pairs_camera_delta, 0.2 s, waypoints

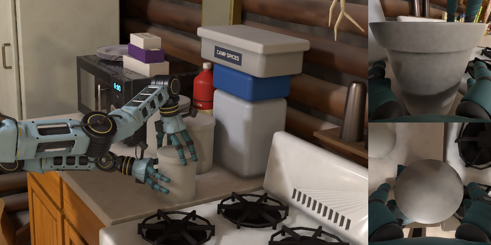R -22 97 1728, 15 92 35, 50 24 -83, 112, tips 19 -78 123, 19 77 124, -19 77 124, -19 -77 124. L -27 165 1751, 97 19 -15, -20 30 -93, 112, tips 19 85 119, 19 -85 120, -19 -85 120, -19 83 120. Camera 1676, 3 -95 -31

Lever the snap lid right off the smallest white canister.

R: position x=+0 y=+0 z=+0 grip=-3 thumb thumb_x=+0 thumb_y=+10 thumb_z=+7 index index_x=+0 index_y=-12 index_z=+7 middle middle_x=+0 middle_y=-12 middle_z=+7 ring ring_x=+0 ring_y=+12 ring_z=+7 | L: position x=+0 y=+0 z=+0 rotation rx=-0.1 ry=+0.1 rz=+0.2 thumb thumb_x=+0 thumb_y=-20 thumb_z=+11 index index_x=+0 index_y=+17 index_z=+10 middle middle_x=+0 middle_y=+17 middle_z=+10 ring ring_x=+0 ring_y=-19 ring_z=+11
